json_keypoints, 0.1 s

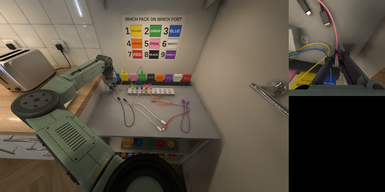R 809 248 41, 18 5 -98, -27 96 0, 7. Base. Head 1 45. Camera 238 1 529, 71 1 -70, 1 -100 0
{"arm": {"points": [787.4, 241.8, 158.6, 812.5, 234.9, 40.7, 805.3, 260.8, 40.7]}, "base": [0.0, 0.0, 0.000], "head": [0.010, 0.777]}

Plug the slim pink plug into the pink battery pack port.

{"arm": {"points": [790.0, 240.9, 210.4, 808.5, 236.0, 91.5, 805.4, 255.7, 91.9]}, "base": [0.0, 0.1, 0.000], "head": [0.008, 0.778]}
